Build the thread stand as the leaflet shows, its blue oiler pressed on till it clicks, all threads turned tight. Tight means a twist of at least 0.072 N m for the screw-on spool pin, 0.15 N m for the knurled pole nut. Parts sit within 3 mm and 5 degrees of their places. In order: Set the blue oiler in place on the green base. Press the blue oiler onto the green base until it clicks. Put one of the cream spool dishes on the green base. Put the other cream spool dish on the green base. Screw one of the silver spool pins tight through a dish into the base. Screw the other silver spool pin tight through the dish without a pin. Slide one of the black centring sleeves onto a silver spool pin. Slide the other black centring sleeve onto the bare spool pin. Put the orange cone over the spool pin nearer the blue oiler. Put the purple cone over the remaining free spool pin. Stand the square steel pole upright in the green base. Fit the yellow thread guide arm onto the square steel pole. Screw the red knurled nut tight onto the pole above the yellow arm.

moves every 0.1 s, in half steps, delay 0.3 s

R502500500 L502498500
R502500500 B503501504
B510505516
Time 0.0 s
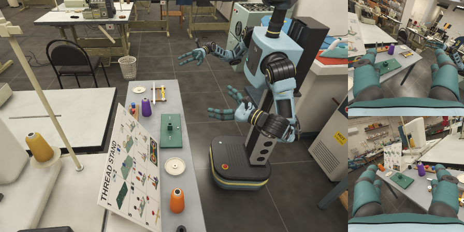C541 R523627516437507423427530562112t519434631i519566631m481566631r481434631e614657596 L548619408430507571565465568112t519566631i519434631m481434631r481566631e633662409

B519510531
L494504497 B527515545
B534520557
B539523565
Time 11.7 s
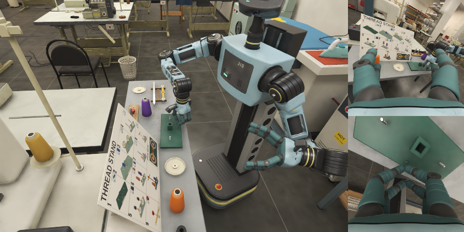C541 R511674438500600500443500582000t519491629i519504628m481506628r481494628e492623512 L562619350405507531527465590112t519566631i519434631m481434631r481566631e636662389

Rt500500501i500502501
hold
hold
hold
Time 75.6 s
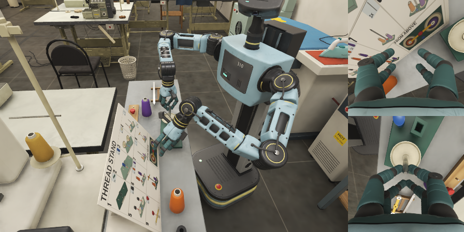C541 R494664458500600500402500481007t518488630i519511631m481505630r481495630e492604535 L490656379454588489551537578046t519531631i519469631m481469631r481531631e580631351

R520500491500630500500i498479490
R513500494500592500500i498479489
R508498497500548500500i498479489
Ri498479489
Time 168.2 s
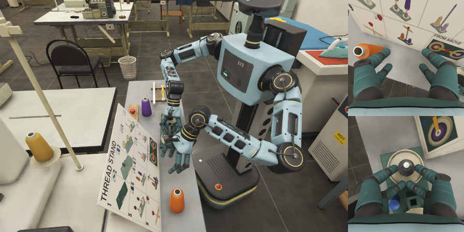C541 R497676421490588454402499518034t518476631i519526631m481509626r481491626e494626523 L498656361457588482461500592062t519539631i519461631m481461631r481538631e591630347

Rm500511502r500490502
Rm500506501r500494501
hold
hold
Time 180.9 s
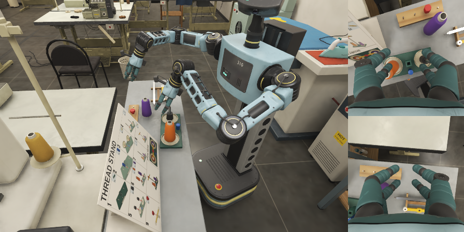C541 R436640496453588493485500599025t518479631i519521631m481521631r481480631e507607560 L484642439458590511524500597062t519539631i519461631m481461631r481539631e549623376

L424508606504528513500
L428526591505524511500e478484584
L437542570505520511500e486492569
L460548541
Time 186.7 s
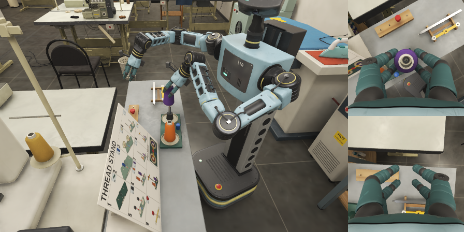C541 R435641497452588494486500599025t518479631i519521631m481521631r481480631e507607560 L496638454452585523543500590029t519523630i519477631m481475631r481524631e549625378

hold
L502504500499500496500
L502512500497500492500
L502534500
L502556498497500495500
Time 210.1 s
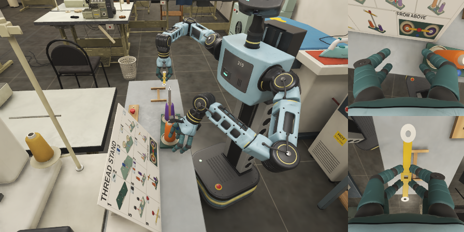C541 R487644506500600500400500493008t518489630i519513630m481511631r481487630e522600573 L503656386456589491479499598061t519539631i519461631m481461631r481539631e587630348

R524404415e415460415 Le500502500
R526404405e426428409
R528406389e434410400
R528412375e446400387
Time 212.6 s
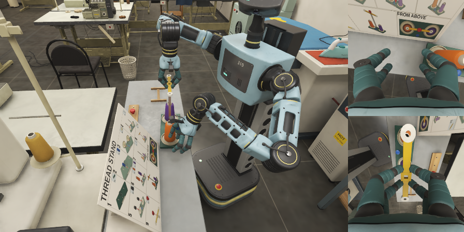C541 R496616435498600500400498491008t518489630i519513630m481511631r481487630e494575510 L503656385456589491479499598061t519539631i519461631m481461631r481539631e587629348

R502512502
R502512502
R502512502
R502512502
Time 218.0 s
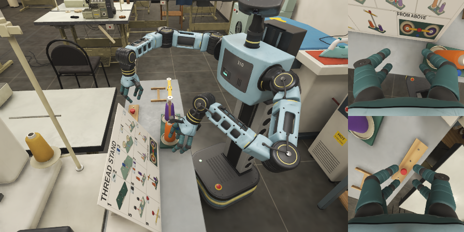C541 R446653457501600500429500430028t518478631i519522631m481522631r481479631e489597522 L503656385456589491479499598061t519539631i519461631m481461631r481539631e587630347

R499558520
R501532506500494502500
hold
hold
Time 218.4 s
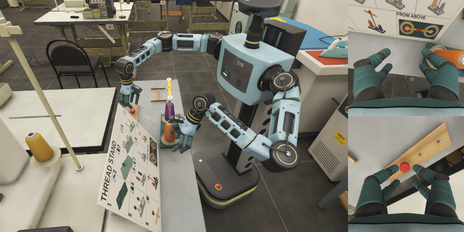C541 R441669467501600500451500413028t518478631i519522631m481522631r481479631e490604526 L503656386456589491479499598061t519539631i519461631m481461631r481539631e587630347

hold
hold
hold
hold
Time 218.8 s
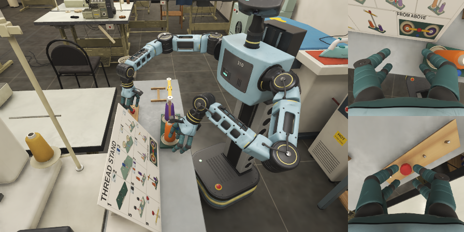C541 R441672467500600500452500412028t518478631i519522631m481522631r481479631e490604526 L503656385456589491479499598061t519539631i519461631m481461631r481539631e587630347

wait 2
R504512499
R506526499
R504534499
R502532500
R502522500
hold
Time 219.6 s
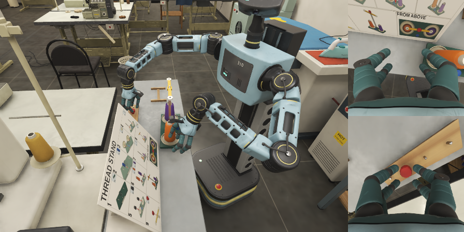C541 R441676467500600500452500412028t518478631i519522631m481522631r481479631e490606525 L503656385456589491479499598061t519539631i519461631m481461631r481539631e587630347

hold
Rt500506500i500495500m500495500r500505500
hold
Rt500506500i500495500m500495500r500506500
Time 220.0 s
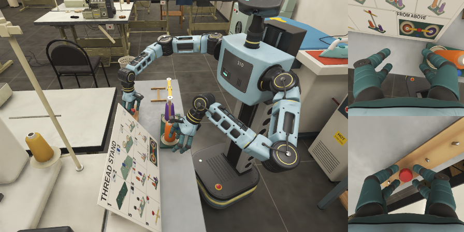C541 R441679467500600500452500412027t518478631i519522631m481522631r481479631e490607525 L503656386456589491479499598061t519539631i519461631m481461631r481539631e587630347

Rt500506500i500495500m500495500r500506500
Rt500506500i500495500m500495500r500506500
Rt500506500i500495500m500495500r500506500
Rt500506500i500495500m500495500r500506500
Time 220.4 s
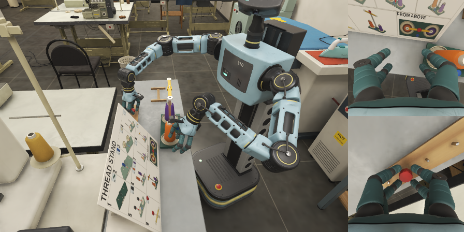C541 R441679467500600500452500412015t518485632i519516631m481517631r481484631e490607525 L503656385456589491479499598061t519539631i519461631m481461631r481539631e587630347

R502500500t500501500i500495500m500495500r500506500
Rt500500499i500497500m500500499r500501499
R502500500t500506497i500494497m500493497r500507496
Rt500511496i500490495m500488495r500512494
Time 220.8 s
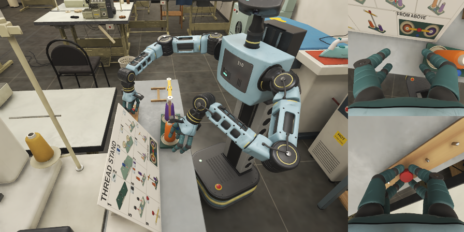C541 R441678467500600500452500412006t518490632i519512631m481513632r481489632e490607525 L503656386456589491479499598061t519539631i519461631m481461631r481539631e587630347

Rt500510496i500490495m500488495
Ri500490495r500512495
hold
hold
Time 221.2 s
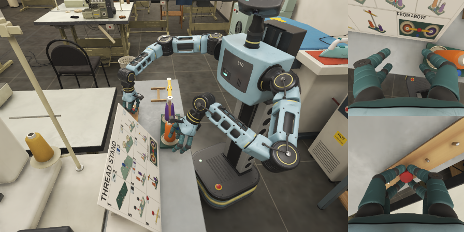C541 R441679467500600500452500412000t519493630i519510630m481511631r481491631e490607525 L503656385456589491479499598061t519539631i519461631m481461631r481539631e587630348

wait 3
R502478500
R503458496500494500500
R504434484500476500500e497470492
R509422469502454500500
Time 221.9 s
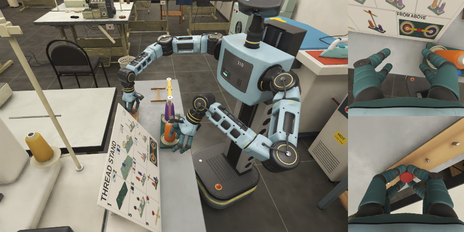C541 R441679467500600500452500412000t519494630i519509630m481511631r481491630e490607525 L503656386456589491479499598061t519539631i519461631m481461631r481539631e587630347

R516416456502438500500
R526414449500430500500
R533418450500426500500t500507497i500488495m500487494r500513494
R537420451500424500500t500508496i500487494m500485493r500515493
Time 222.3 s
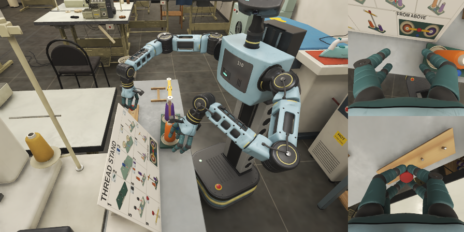C541 R442667464500600500468500405000t519494630i519509630m481511631r481491630e489602523 L503656386456589491479499598061t519539631i519461631m481461631r481539631e587630347

R541424455500424500500t500509496i500486494e500466474
R542428458500424500500
R546430462500424500500t499507497
R548430464500424498500
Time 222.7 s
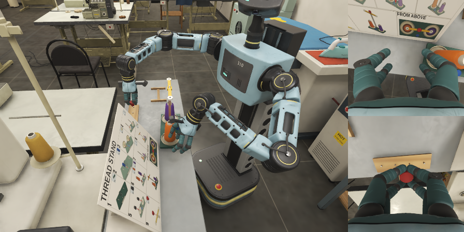C541 R447653455500600500513500401000t520495629i519509630m481509630r481492630e489596519 L503656385456589491479499598061t519539631i519461631m481461631r481539631e587630347

R549432469500424498500
R549434469500424500500
R553436471500424500500e505472480
R555436471500424500500e507470483
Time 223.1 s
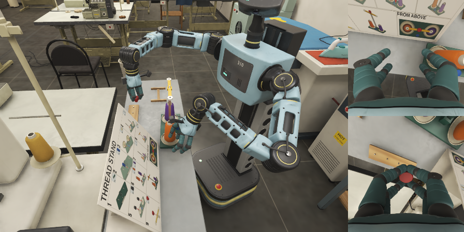C541 R455641448500600500556500417000t520495629i519508630m481509630r481492630e489591516 L503656385456589491479499598061t519539631i519461631m481461631r481539631e587629348

R556436474500424500500
R560436476500424500500
R562438479500424500500
R566438479500424498500
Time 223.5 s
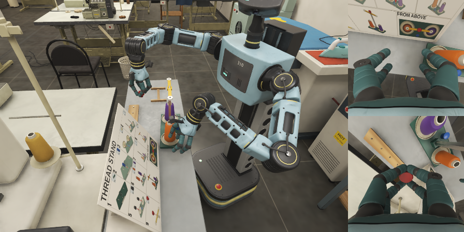C541 R464629442499600500587501451000t520495629i519508630m481509630r481492630e490586513 L503656385456589491479499598061t519539631i519461631m481461631r481539631e587629348

R569438482500424498500e509470479
R573436482500424500500e514456484
R581438485500426500500e518452486
R584444490500428500500e520450491
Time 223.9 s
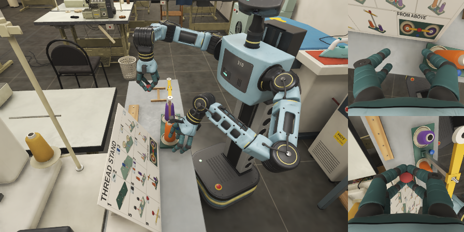C541 R475618438499600500600501496000t520495629i519508630m481509630r481492630e491582510 L503656385456589491479499598061t519539631i519461631m481461631r481539631e587629348

R578460495500438498500e517462494
R567478498500450498500
R542504500500470498500
R522520501500484498500t499506497i500489495m500489495r500512494
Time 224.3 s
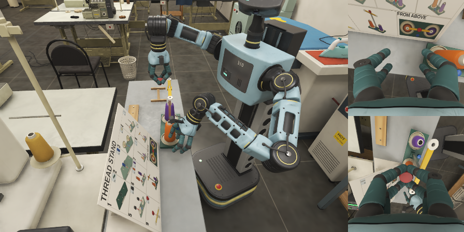C541 R490607435499600500590501544000t520495629i519508630m481509630r481492630e495574509 L503656385456589491479499598061t519539631i519461631m481461631r481539631e587629348

R508522503t499504499i500492497m500491497r500510496
hold
Rt499504498
R502500502t499505498i500491496m500490496r500511495
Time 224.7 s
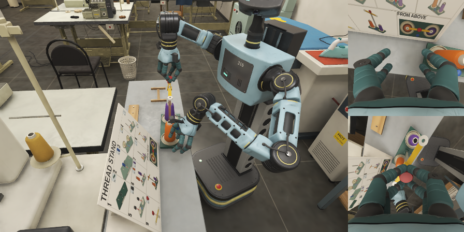C541 R496609435500600500583500556000t520495629i519508630m481509630r481492630e494574509 L503656385456589491479499598061t519539631i519461631m481461631r481539631e587630348

hold
hold
hold
R500500502
hold
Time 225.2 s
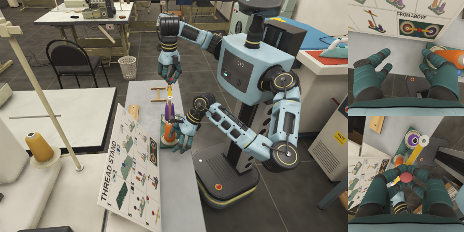C541 R496610435500600500582500557000t520495630i519509630m481509630r481492631e494574509 L503656385456589491479499598061t519539631i519461631m481461631r481539631e587630348

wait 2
R501500504
R501504504498500500500
R499506504496500497500
R499508504
R501510504
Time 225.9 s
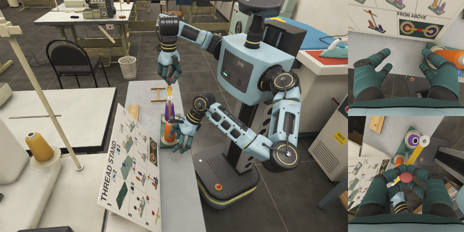C541 R495610435500600500582500557000t520495630i519509630m481509630r481492631e494575509 L503656385456589491479499598061t519539631i519461631m481461631r481539631e587630348

R502510502
R502510502
R502510502
R502510502
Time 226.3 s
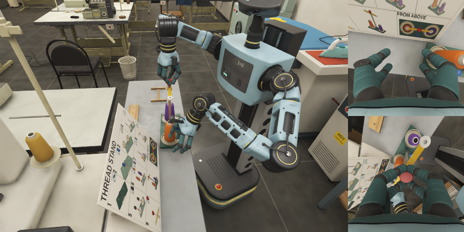C541 R495612436501600499582500557000t520495630i519509630m481509630r481492631e494576510 L503656385456589491479499598061t519539631i519461631m481461631r481539631e587630348

hold
R502498502t499507497i500488495m500488495r500514494
hold
hold
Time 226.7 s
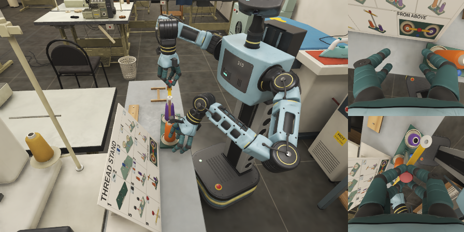C541 R495613436501600499582500557000t520495630i519509630m481509630r481492631e493576511 L503656385456589491479499598061t519539631i519461631m481461631r481539631e587630348

hold
hold
hold
R500500502500508500500t499505498i500490496m500490496r500511495
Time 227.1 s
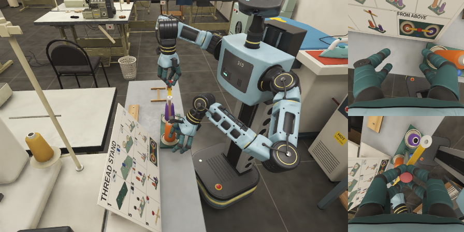C541 R495613436501600499582500557000t520496630i519509630m481509630r481492631e493576511 L503656385456589491479499598061t519539631i519461631m481461631r481539631e587630348

R500500502500548500500
R502500502500592500500
R504500503500624502500e509478507
R504500503500636502500t499507497i500489495m500488495r500513494
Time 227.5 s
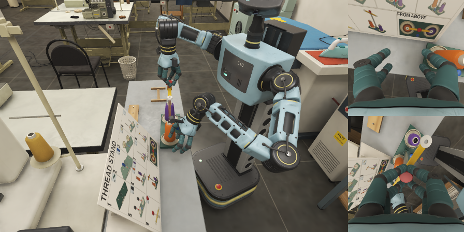C541 R495613436501600499584500554000t520496630i519508630m481509631r481492631e493576511 L503656385456589491479499598061t519539631i519461631m481461631r481539631e587630348

R504500503500638500500i500487494m500486494r500515493
R502500502500640500500t499509496i500485493m500485493r500516492e512476504
R502500502500640500500
R502500502500640500500e514472500
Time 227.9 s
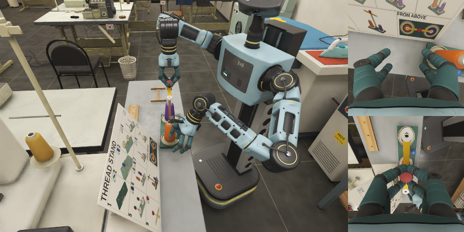C541 R495613436499600499599500484000t520496630i519508630m481509631r481492631e495573512 L503656385456589491479499598061t519539631i519461631m481461631r481539631e587630348

R504500503500640500500
R502500500500640500500e516472498
R502500500500640500500
R502500500500640500500e517472496
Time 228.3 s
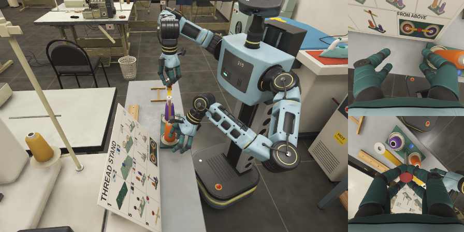C541 R496613436498600499553500416000t520496630i519508630m481509630r481492631e497568512 L503656385456589491479499598061t519539631i519461631m481461631r481539631e587630348

R502500500500640500500
R502500502500640500500e519472497
R502500502500638500500
R502500502500638500500e523472495
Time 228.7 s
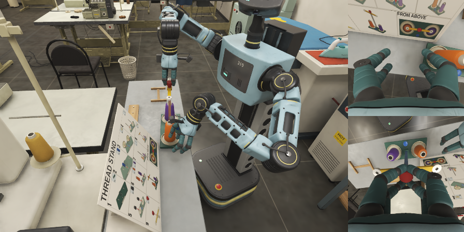C541 R496613435498600501472500404000t520496630i519508630m481509630r481492631e500563511 L503656385456589491479499598061t519539631i519461631m481461631r481539631e587629348

R500500500500640500500
R500500500500640500500e525472494
R500500502500640500500
R500500502500640500500e527470492
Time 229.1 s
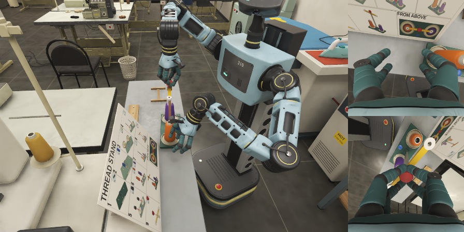C541 R496613435500600502409500457000t520496630i519508630m481509630r481492631e504558511 L503656385456589491479499598061t519539631i519461631m481461631r481539631e587630348

R500500502502640500500
R500500502502632500500e513486496
R502500502500592500500
hold
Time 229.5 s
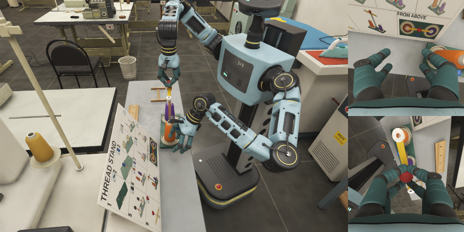C541 R496613435501600501413500550000t520496630i519508630m481509630r481492631e509553510 L503656385456589491479499598061t519539631i519461631m481461631r481539631e587630348

R502500502500514500500
R502500502t499505498i500490496m500490496r500512495
hold
R502500502500500500500r500511495
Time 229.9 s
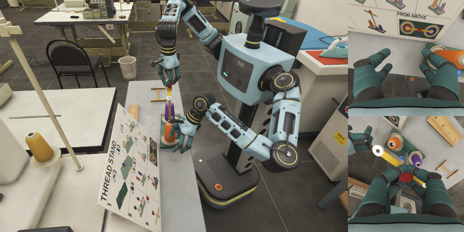C541 R496613435502600501440500580000t520496630i519508630m481509630r481492631e509552510 L503656385456589491479499598061t519539631i519461631m481461631r481539631e587630348

Rt499501498i500495497m500494497r500507496
Rt499493500i500503500m500503499r500497499
Rt499487501i500509501m500508501r500491500
Rt499487501i500510501m500509500r500490500
Rt499489501i500511501m500510501r500490500
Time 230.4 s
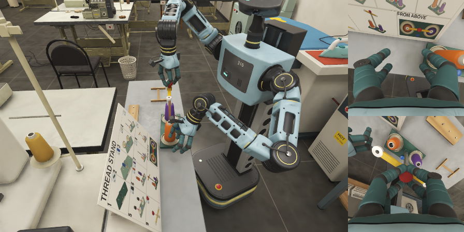C541 R496613435502600501440500580000t520494630i519509630m481509630r481491631e509552510 L503656385456589491479499598061t519539631i519461631m481461631r481539631e587630348

Rt499496500i500509501m500508500r500495500
Rt499500500i500507501r500499500
R500500502500494500500t500502500
R501500504498454502500m500501500
